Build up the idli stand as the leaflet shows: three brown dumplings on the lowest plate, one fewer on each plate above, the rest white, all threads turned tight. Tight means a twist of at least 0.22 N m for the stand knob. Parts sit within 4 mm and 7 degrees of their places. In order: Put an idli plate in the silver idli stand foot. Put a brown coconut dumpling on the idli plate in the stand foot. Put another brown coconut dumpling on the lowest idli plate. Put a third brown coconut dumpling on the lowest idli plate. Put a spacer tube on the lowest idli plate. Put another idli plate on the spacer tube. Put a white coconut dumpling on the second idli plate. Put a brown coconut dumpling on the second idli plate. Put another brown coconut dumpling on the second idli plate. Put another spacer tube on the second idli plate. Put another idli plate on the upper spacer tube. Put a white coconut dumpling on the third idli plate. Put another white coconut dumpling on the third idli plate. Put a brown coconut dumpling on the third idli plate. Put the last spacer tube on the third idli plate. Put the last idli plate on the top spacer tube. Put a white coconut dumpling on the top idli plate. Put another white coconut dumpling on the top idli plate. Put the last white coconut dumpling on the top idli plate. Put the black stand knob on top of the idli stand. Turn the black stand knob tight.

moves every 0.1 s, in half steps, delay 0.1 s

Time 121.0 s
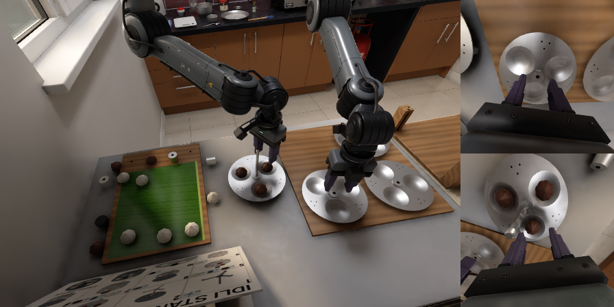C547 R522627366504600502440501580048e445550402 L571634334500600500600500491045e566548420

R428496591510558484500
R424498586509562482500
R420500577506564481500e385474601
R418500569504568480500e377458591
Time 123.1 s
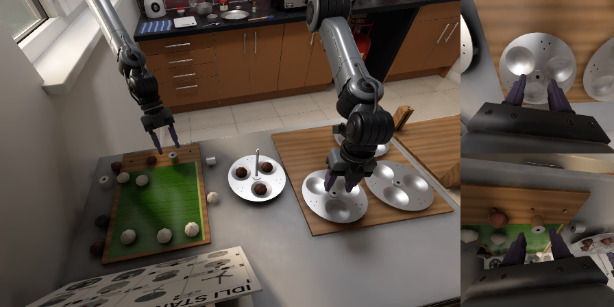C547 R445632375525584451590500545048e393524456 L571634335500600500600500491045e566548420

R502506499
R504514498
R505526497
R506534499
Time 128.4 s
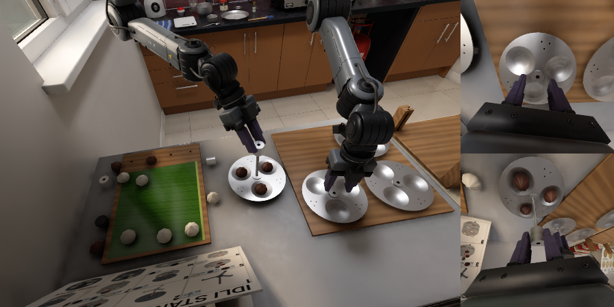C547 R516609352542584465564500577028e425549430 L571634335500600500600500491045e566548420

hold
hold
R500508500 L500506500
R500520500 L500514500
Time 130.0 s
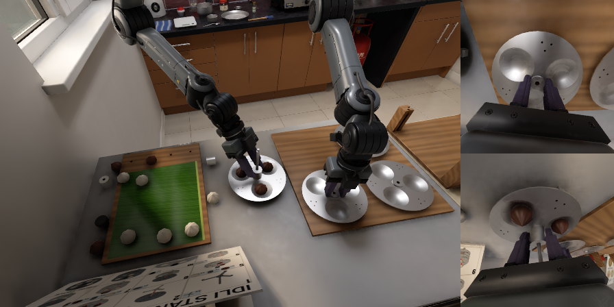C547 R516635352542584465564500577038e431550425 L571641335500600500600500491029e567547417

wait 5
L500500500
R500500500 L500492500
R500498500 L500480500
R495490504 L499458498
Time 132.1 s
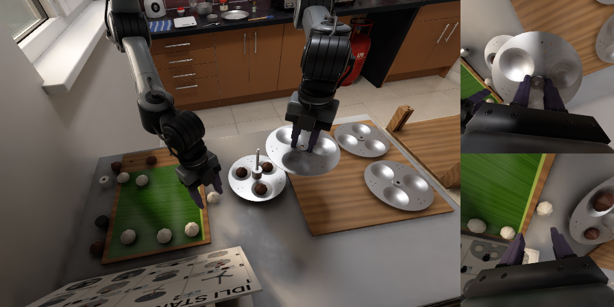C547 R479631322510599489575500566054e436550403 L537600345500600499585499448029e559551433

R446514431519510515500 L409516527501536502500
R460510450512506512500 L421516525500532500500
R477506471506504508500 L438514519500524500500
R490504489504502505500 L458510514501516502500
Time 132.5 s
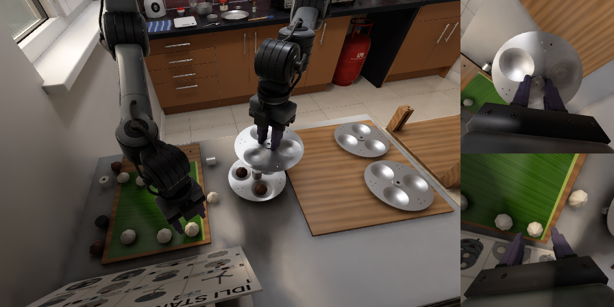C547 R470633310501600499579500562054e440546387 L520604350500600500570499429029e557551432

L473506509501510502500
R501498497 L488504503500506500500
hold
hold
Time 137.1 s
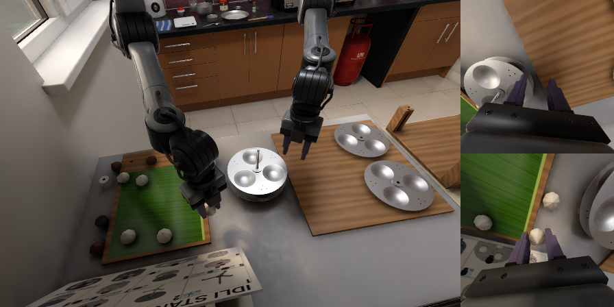C547 R488629322500600500579501562033e445549397 L550624357499600500595501470042e565551444

R601470562 L606514475501432497500
R599470561 L604514476499432498500
R599470561 L603516479499432498500
R597474562 L605516478499432498500
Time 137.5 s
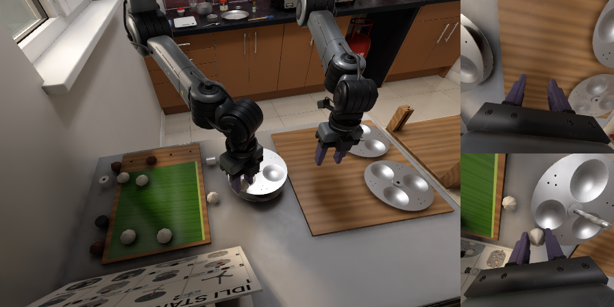C547 R510622336499600500579501562033e452549402 L573627352500600500598500522045e564551438

R586488554 L605516478500432500500
R569506542 L605516478500432500500
R539520525 L602514477499432498500
R516526510 L602514477499434498500
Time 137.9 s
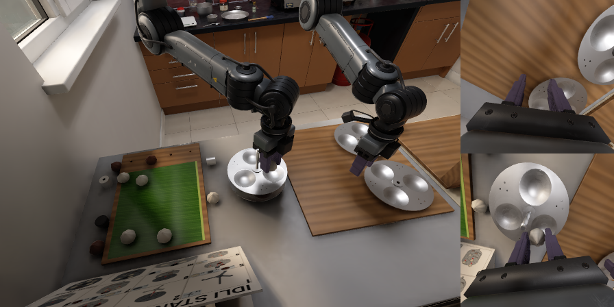C547 R527621347499600500579501562033e458548401 L596631347499600500573500568045e567550426

R503518501 L594514479499438498500
R500506500 L582510482501446497500
L559506489502462499500
L534504492500478500500
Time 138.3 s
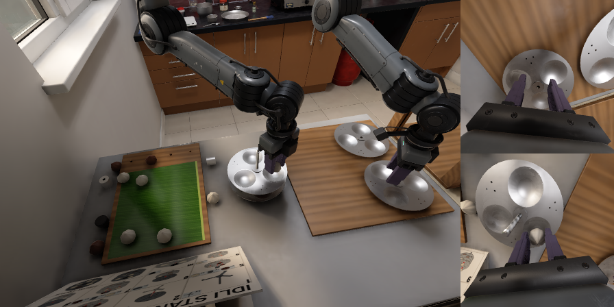C547 R528624348500600500579501561033e459548401 L616633343500600500537500593045e573546414

L514504497499490498500
hold
L500500500
hold
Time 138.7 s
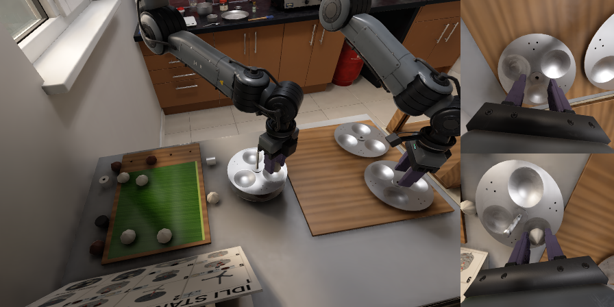C547 R528624348500600500579500562033e458548401 L619634342500600500530500595045e574545413

hold
hold
R500504500
R499510498
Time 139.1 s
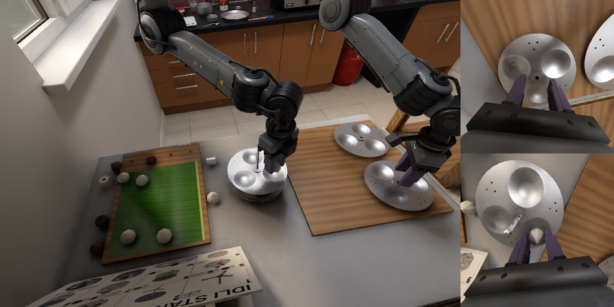C547 R528625348500600500579500562033e458548400 L619634342500600500530500595045e574545413

R501520497
R501526497
R500520500
R498514501500500500515
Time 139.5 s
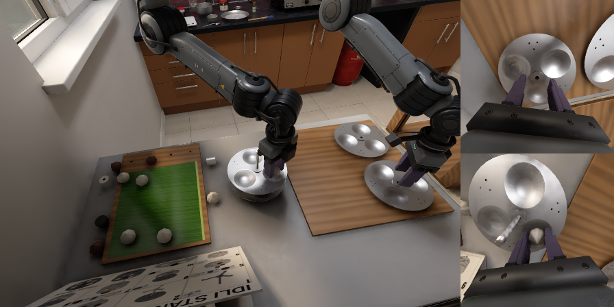C547 R528629347500600500579500562033e459548399 L619634342500600500530500595045e574545413

hold
hold
hold
hold
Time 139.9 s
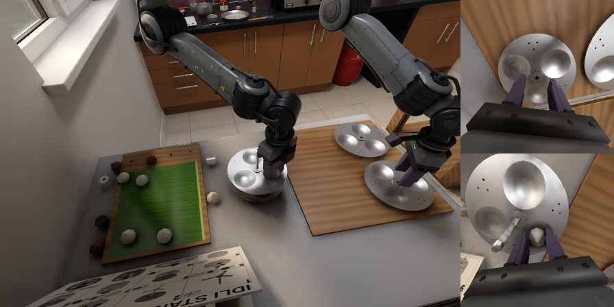C547 R528630347500600500579500562047e459548399 L619634342500600500530500595045e574545413

hold
R500498500
R500486500
R500468500
R500438500
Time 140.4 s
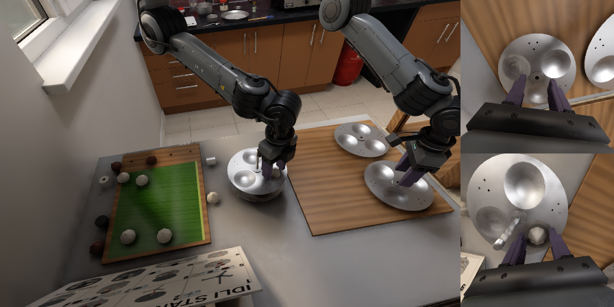C547 R528628347500600500579500562048e459548400 L619634342500600500530500595045e574545413

R498412501
R490400503
R474404506
R441442516
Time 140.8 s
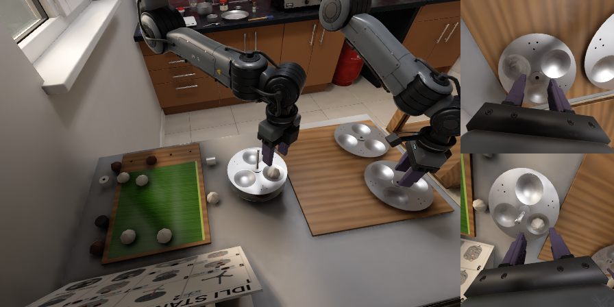C547 R526608348500600500579500562048e457550407 L619634342500600500530500595045e574545413

R408486525502500499507
R391516531
R388532530501500502500
R390538529
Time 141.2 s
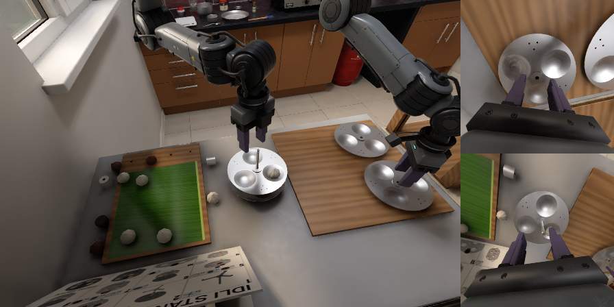C547 R506606353501600500579499562050e444551421 L619634342500600500530500595045e574545413

R388538530
R388538530
R388536530
R390536529
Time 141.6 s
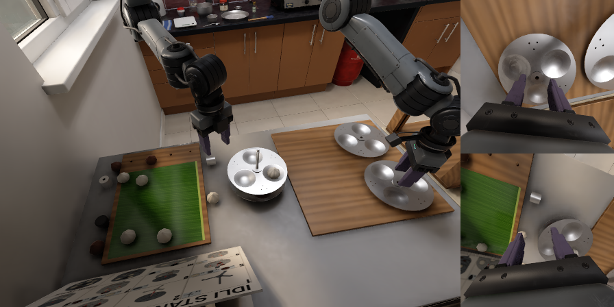C547 R481614360500600500579500562055e433549437 L619634342500600500530500595045e574545413

R390536529
R388536530
R388536530e478480542
R390536529e478482533
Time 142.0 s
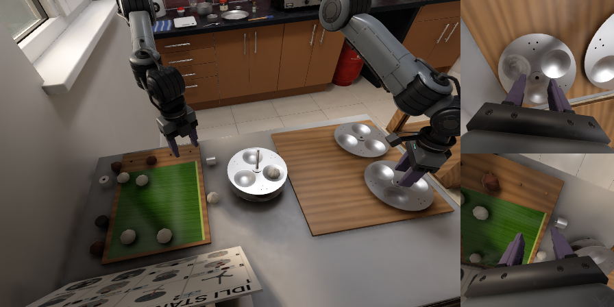C547 R457623366500600500579500562055e428544448 L619634342500600500530500595045e574545413

R389536528
R398534528
R409530524
R433520517
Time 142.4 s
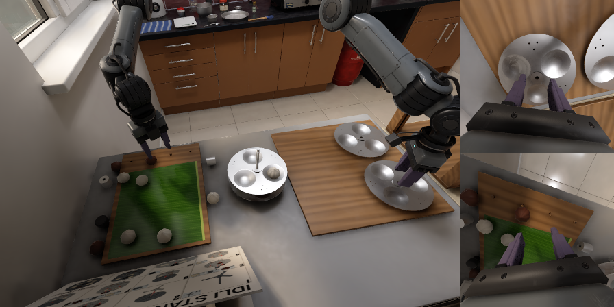C547 R433630373500600500579500562055e425542453 L619634342500600500530500595045e574545413

R461512510
R483506506
hold
hold
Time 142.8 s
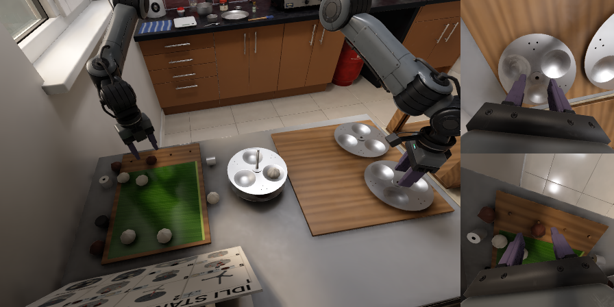C547 R425633375500600500579500562055e423541453 L619634342500600500530500595045e574545413

hold
hold
R501508497
R505518496
R506530495
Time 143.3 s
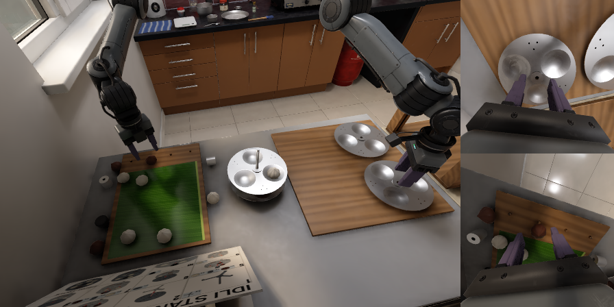C547 R426635374500600500579500562055e422541452 L619634342500600500530500595045e574545413

R507540496
R504534498
R502522499500500500477
R498510501
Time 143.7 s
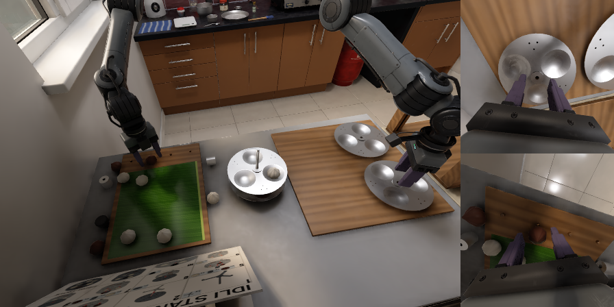C547 R427642374500600501579500562055e420542449 L619634342500600500530500595045e574545413

hold
hold
hold
hold
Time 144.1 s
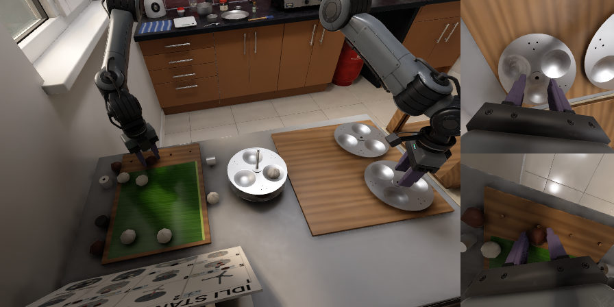C547 R426642374500600500579500562036e419542449 L619634342500600500530500595045e574545413

hold
hold
R500498500
R502486499
R504470500
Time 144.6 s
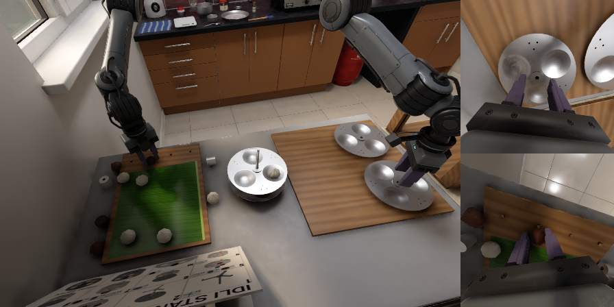C547 R426641374500600501579500562033e420542449 L619634342500600500530500595045e574545413

R521448498
R544436494500502500500
R579454488500506500500
R607478486500508500500
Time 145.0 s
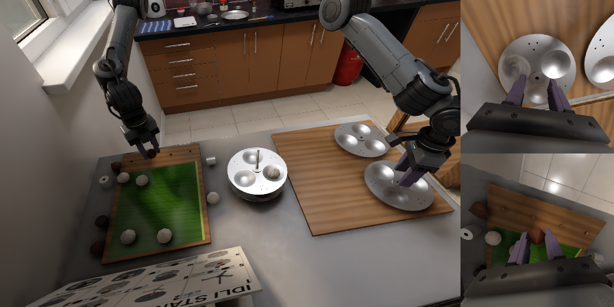C547 R434630373500600500580500560033e426542453 L619634342500600500530500595045e574545413

R622488485500508500500
R622490485500508500500
R620492486500508500500
R620494486499508498500
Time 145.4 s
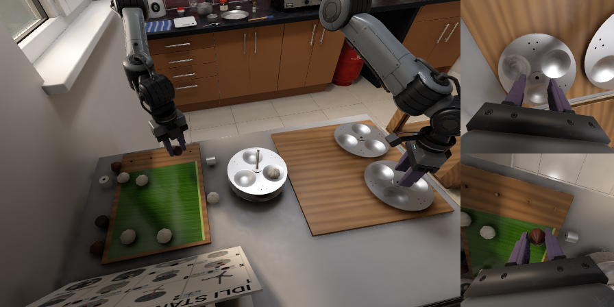C547 R460627370500600500583500555033e424545445 L619634342500600500530500595045e574545413

R620494486499508498500
R623492487500508500500
R622492485500508500500
R622492485499508498500
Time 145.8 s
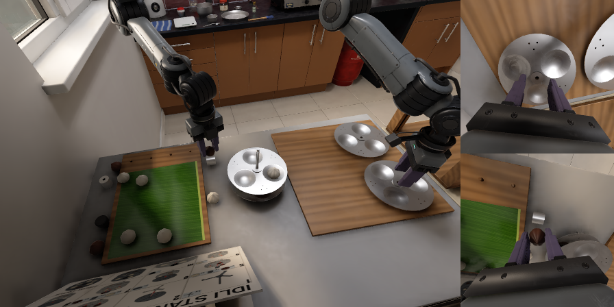C547 R487626367499600500587501550033e430549430 L619634342500600500530500595045e574545413

R614492487499508498500
R599494489502508499500
R572496492
R544496494500502500500
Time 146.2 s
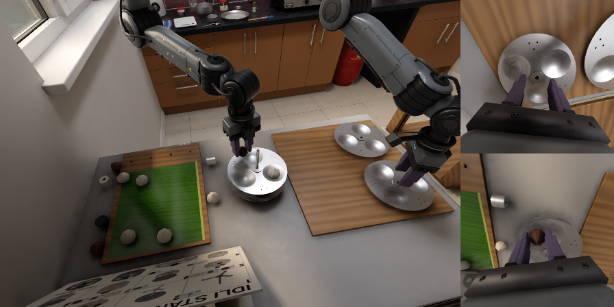C547 R510625364500600500589500545033e442551419 L619634342500600500530500595045e574545413

R517498498
R504498500499500498500
hold
hold
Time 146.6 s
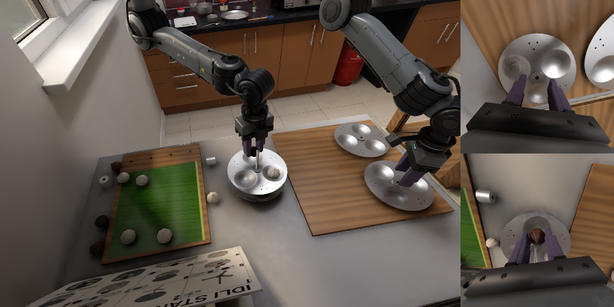C547 R514624364500600500590500544033e443551417 L619634342500600500530500595045e574545413

hold
R500506500
R500512500
R500520500
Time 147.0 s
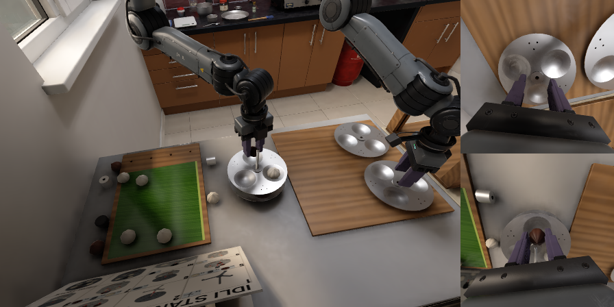C547 R514625364500600500590500544033e444551417 L619634342500600500530500595045e574545413

R498526501
R498522501
R500514500500500500515
hold
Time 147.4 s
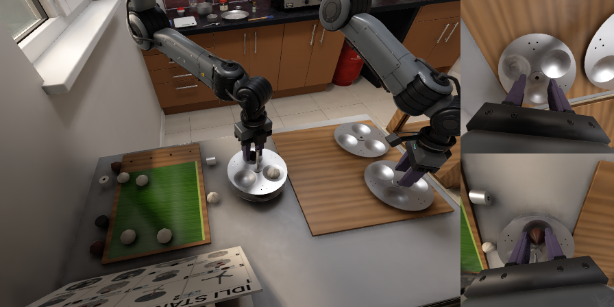C547 R514630364500600500590500544033e444551417 L619634342500600500530500595045e574545413

hold
hold
hold
hold
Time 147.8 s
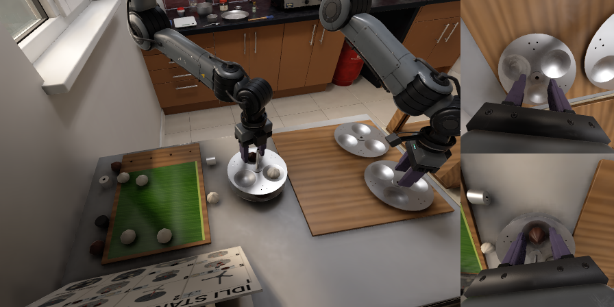C547 R514630364500600500590500544048e444551417 L619634342500600500530500595045e574545413

R500498500
R500486500
R497470499500502500500
R485450492500508500500
R469442482498516501500
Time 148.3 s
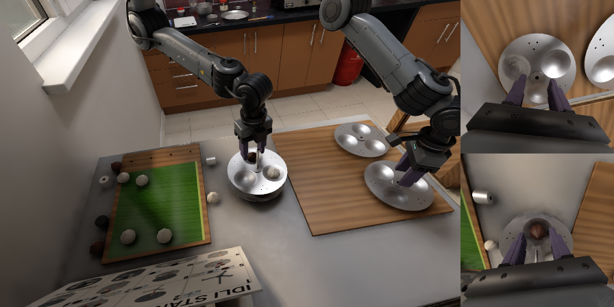C547 R513624363500600500591500541048e443551418 L619634342500600500530500595045e574545413

R440464463496532500500
R411492445495546498500
R397508439495552498500
R396510437493554499507
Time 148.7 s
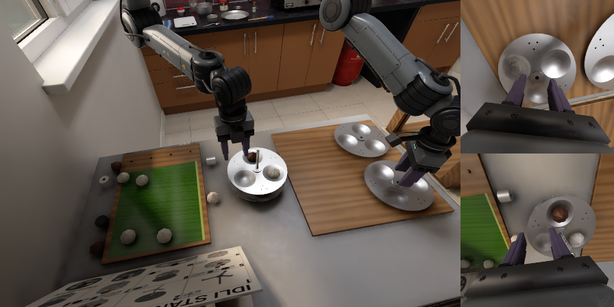C547 R495620352501600496599500512048e437551423 L619634342500600500530500595045e574545413

R395510435492554502500
R392510435492554502500
R392510435492554502500
R391510437493554504500
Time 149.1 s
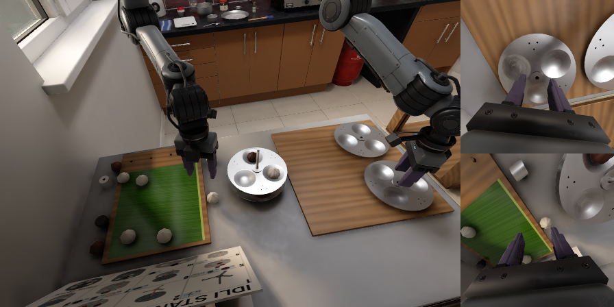C547 R471622338498600491595500470055e437551424 L619634342500600500530500595045e574545413

R391510437493554504500
R393510436494554505500
R394510438494554505500
R393508436494554505500
